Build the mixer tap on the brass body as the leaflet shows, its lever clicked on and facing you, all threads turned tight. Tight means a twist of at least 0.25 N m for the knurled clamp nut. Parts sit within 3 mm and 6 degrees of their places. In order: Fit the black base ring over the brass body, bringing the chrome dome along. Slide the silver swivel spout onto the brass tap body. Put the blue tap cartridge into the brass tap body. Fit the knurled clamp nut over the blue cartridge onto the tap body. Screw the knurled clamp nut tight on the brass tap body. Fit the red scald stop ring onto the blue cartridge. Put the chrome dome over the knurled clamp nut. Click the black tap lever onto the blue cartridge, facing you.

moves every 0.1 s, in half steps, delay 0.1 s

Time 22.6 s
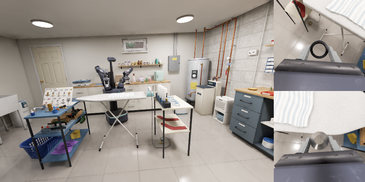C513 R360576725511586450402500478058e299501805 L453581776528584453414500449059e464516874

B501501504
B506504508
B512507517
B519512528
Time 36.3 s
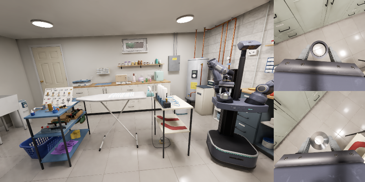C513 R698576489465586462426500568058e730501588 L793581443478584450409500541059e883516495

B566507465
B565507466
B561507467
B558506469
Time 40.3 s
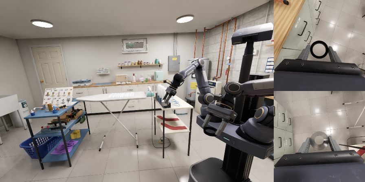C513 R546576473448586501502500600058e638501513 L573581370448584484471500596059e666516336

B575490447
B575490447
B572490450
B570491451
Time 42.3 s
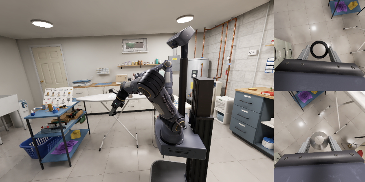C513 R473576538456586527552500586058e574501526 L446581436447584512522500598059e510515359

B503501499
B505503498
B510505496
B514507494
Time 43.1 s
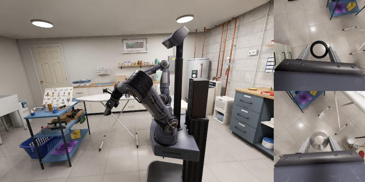C513 R464576539457586528555500584058e563501524 L433581437447584514526500597059e494516359

B536517484
B540520483
B544522481
B547523480
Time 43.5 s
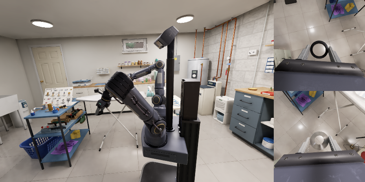C513 R451576540458586530559500581058e550501520 L415581440448584516530500595059e472516358

B551524478
B554525478
B557526476
B560528474
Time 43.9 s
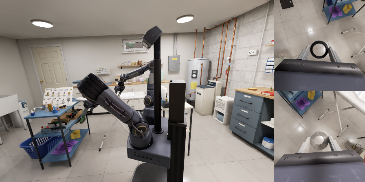C513 R433576542460586533564500577058e530501516 L391581445449584520537500593059e442516360

B561529474
B563530473
B565530472
B567531472
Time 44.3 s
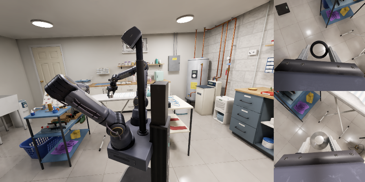C513 R415576546463586536569500572058e513501513 L366581452451584523543500590059e416516363

B569532471
B568532471
B570532470
B570532470
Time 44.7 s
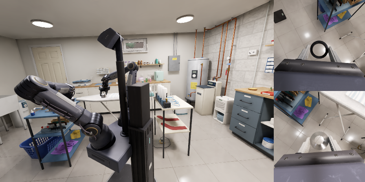C513 R390576553466586539576500565058e482501511 L333581464453584528551500586059e370516372

B572533470
B569532471
B568532471
B569533470
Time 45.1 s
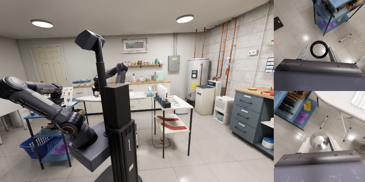C513 R369576562470586542581500558058e457501512 L304581478456584532559500581059e333516383

B568532471
B566531472
B565530472
B563529473
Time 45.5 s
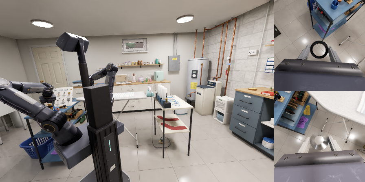C513 R352576570473586544585500552058e438501514 L280581492458584535565500576059e306516393

B559528475
B557527476
B554525477
B552524478
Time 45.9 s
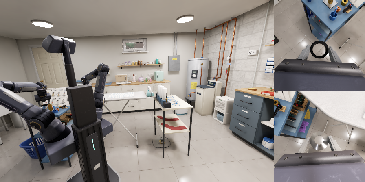C513 R335576580476586546589500546058e416501517 L258581507461584538570500571059e276516407

B547523480
B544522481
B540519483
B536517484
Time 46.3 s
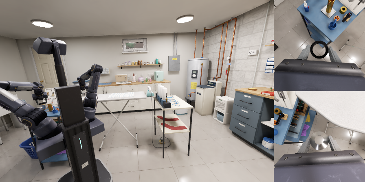C513 R320576590479586547592500540058e395501523 L238581522464584541574500567059e247516423

B533516486
B529514488
B524512490
B520510491
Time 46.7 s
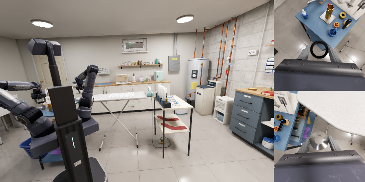C513 R312576596481586548593500536058e385501526 L228581532465584542577500564059e233516432

B515507493
B511505495
B506503498
hold
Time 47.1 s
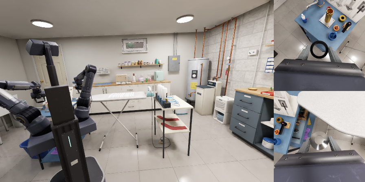C513 R309576599482586548594500535058e381501527 L225581535466584542578500563059e228516435

hold
hold
hold
hold
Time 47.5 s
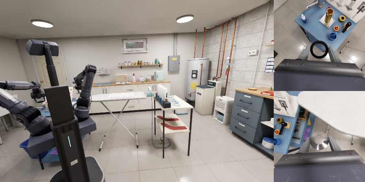C513 R309576599482586548594500535058e381501528 L224581535466584542578500563059e227516436

B501502499
B506508494
B514518486
B522528478
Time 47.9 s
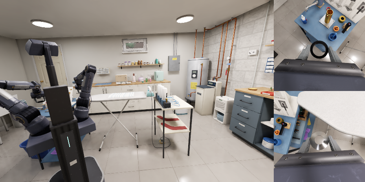C513 R309576599482586548594500534058e379501527 L223581536466584543579500562059e226516436

B529537472
B535545466
B539549463
B540551461
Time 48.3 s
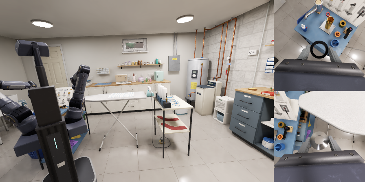C513 R298576600487586550597500524058e361501522 L206581547471584546584500554059e198516447

B540550461
B537547463
B534542468
B528535473
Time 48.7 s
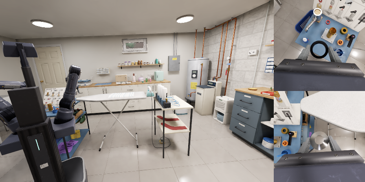C513 R288576602492586551599500515058e346501518 L192581558475584549589500545059e177516458

B519526481
B511516488
hold
hold
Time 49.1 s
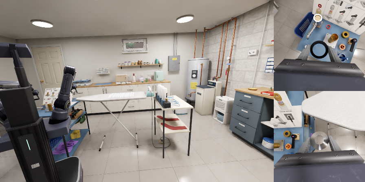C513 R283576604495586551600500510058e334501516 L184581564478584550591500541059e163515467

hold
hold
hold
hold
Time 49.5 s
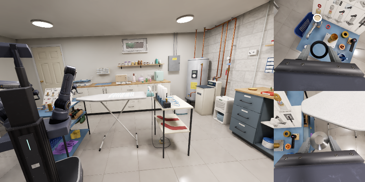C513 R283576604495586551599500510058e334501517 L185581564478584550591500541059e163516467

hold
L508508514501504501500
L515520533504510502500
L523534553507514502500
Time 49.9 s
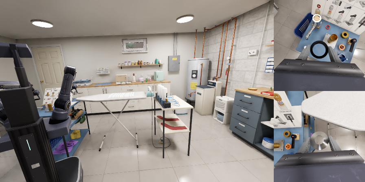C513 R283576604495586551599500510058e334501517 L186583567479583551593500538059e161518471

L526542566507518502500
L532548574508522503500
L533550579510522502500
L532550574510520502500
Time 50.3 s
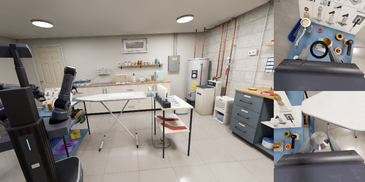C513 R283576604495586551599500510058e334501517 L191592581484580557597500526059e158524483

L527546563510518502500e488552563
L517542542507514502500
L508536520
L503518506
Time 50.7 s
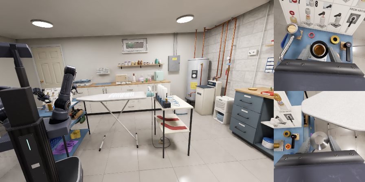C513 R283576604495586551599500510058e334501517 L196602592490577563599500515059e155534496

hold
hold
hold
L500506497
L500518497
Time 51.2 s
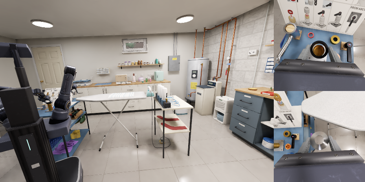C513 R283576604495586551599500510058e334501517 L197604593490577563599500515059e155536498

L500526497
L500528497
L500538497
L500550497
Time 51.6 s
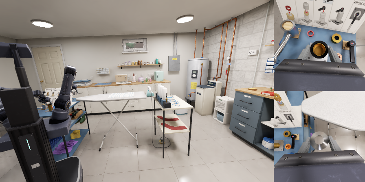C513 R283576604495586551599500510058e334501517 L196609593490577563599500515059e155537499

L501556499
L501556499e490540521
L501552499
L500546497
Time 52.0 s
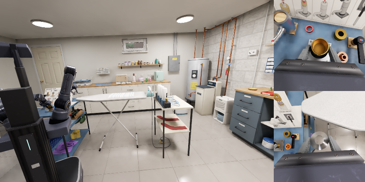C513 R283576604495586551599500510058e334501517 L197623593490577563599500515059e153546504

L500536497
L500524497
hold
hold
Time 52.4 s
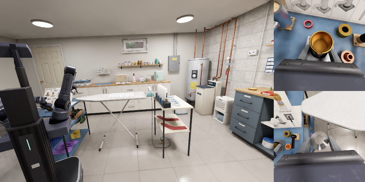C513 R283576604495586551599500510058e334501517 L197628593490577563599500515059e152549506

hold
L500500500500500500515
hold
hold
L500500497
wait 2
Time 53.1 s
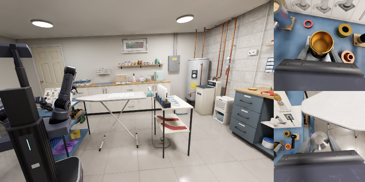C513 R283576604495586551599500510058e334501517 L196629593490577563599500515074e152550506

L501494499
L501478499
L500456500
L499432499
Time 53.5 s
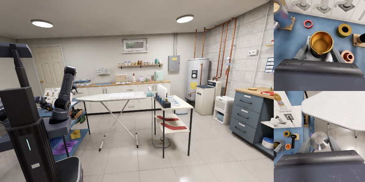C513 R283576604495586551599500510058e334501517 L197627593490577563599500515074e152548505

L499414499e509452472
L494404503e508454468
L481408509500498500500
L454428521497494500500
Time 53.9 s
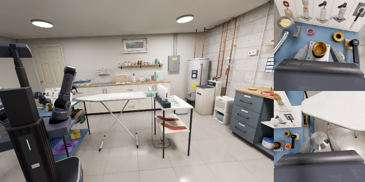C513 R283576604495586551599500510058e334501517 L196611593490577563599500515074e154539500

L428458532496488498500
L414492540496484498500
L408514543497484500500
L413528541497486500500
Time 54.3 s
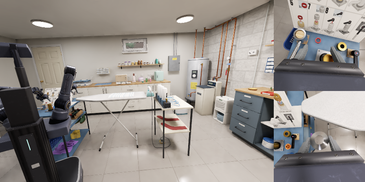C513 R283576604495586551599500510058e334501517 L183601600486579560597500523074e154537497

L413530541497486500500e489544527
L423526537497486500500e492544527
L437520529497488500500
L454514521499492501500
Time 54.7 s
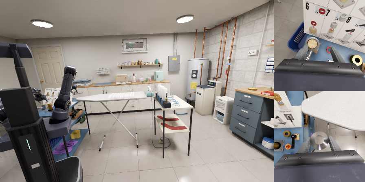C513 R283576604495586551599500510058e334501517 L165607609481581556595500532074e152545502

L469510513500494500500
L484504507
hold
hold
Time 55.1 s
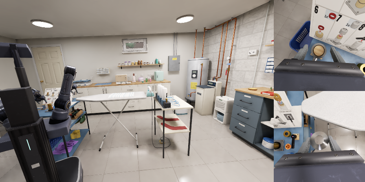C513 R283576604495586551599500510058e334501516 L157610612479581554593500537074e152549505

hold
hold
L501516499
L501534499
L501546499
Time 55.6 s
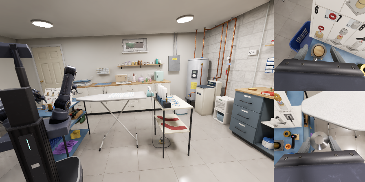C513 R283576604495586551599500510058e334501517 L157611612478581555593500537074e152549505

L500546497
L501542499
L500534497
L501520499
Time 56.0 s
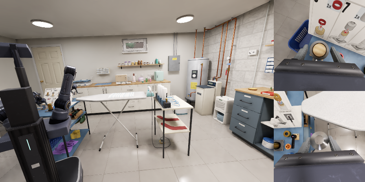C513 R283576604495586551599500510058e334501517 L157620612478581554593500537074e151553507

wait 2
L501498499500500500460
L501498499500500500460
L501498499500500500460
hold
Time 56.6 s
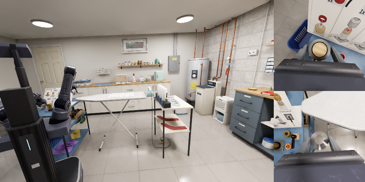C513 R283576604495586551599500510058e334501517 L157623613479581555593500537074e151554507

L500498497500500500460
L501498499500502500460
L500494497500500500490
L500476497500500500490
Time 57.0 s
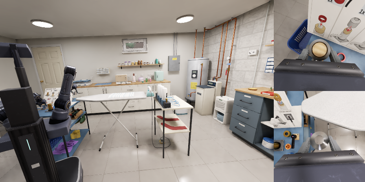C513 R283576604495586551599500510058e334501517 L157623613479581555593500536057e151554507

L501450499500500500490
L501420499
L506408497
L527408485
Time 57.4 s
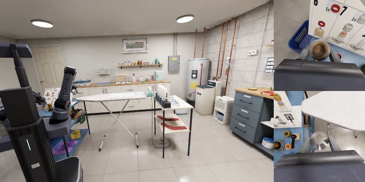C513 R283576604495586551599500510058e334501516 L157615612479581555593500536057e152550506

L556426472499500501500e513456485
L579450461
L590472456
L598482452
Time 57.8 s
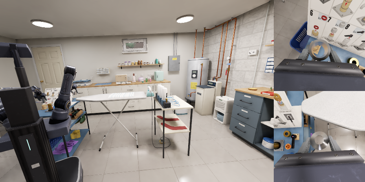C513 R283576604495586551599500510058e334501517 L167599608478581554593500536057e155541502

L599484450
L593486453497500500500
L583490457
L559504469
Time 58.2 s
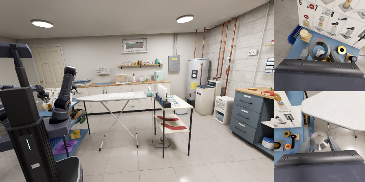C513 R283576604495586551599500510058e334501517 L187596598478581554593501537057e160532501

L534518481e504506510
L514516492
hold
hold
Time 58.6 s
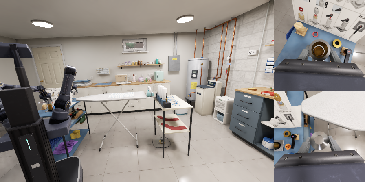C513 R283576604495586551599500510058e334501517 L196598593478582554593501537057e162531502

hold
L499508499499500499500
L499520499
L499530499499498499500
L500536497
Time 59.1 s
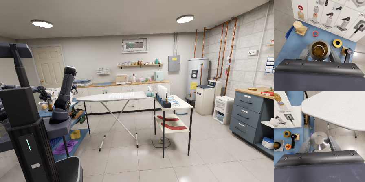C513 R283576604495586551599500510058e334501517 L196601594479582553593500537057e161532503

L502546496500500500500
L502556496
L500558497
L500554497
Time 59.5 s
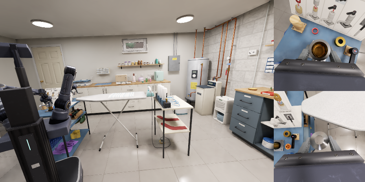C513 R283576604495586551599500510058e334501517 L196612593479582553593500537057e161538507

L500540497
L500526497
L500512497
hold
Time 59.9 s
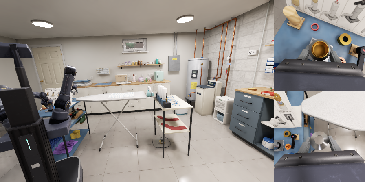C513 R283576604495586551599500510058e334501517 L196620593479582553593500537057e160541509

hold
L501500499500500500516
hold
hold
hold
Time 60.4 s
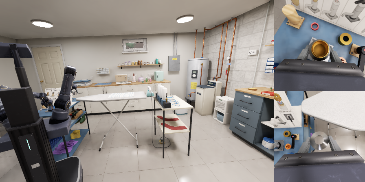C513 R283576604495586551599500510058e334501517 L196621593479582553593500537074e160541509

hold
L500498497
L500486497e496500496
L500462497
L497434497
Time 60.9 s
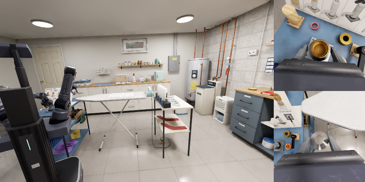C513 R283576604495586551599500510058e334501517 L196620593479582553593500537073e160541509

L496410496
L488408487499494499465
L475426471496480496500
L463452461495464491500e499474467
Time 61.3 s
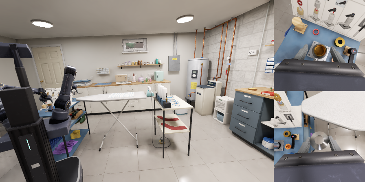C513 R283576604495586551599500510058e334501517 L194602592478583552592500540073e161530501

L457478455493450487500
L453502451491442484500
L451514445489438486500
L449522441489440486500
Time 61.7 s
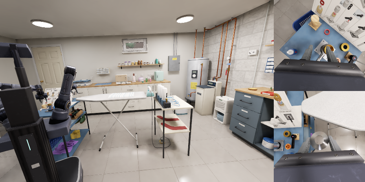C513 R283576604495586551599500510058e334501517 L186598584470587540575495566038e161528497

L448524439491440484500
L447526438491438484500
L449526438489438486500e483508485
L454526442489442486500
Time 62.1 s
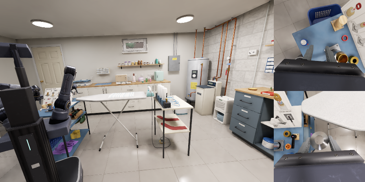C513 R283576604495586551599500510058e334501517 L175603571468593519538494592038e160527493

L459522448490450487500
L469516458493460490500
L478510471496472493500
L489506486497484497500
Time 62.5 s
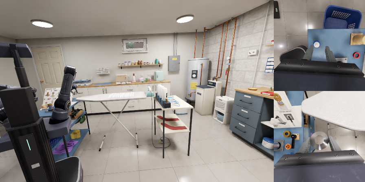C513 R283576604495586551599500510058e334501517 L166609560473596500499499600038e156528489

L496502493
hold
hold
L500514497
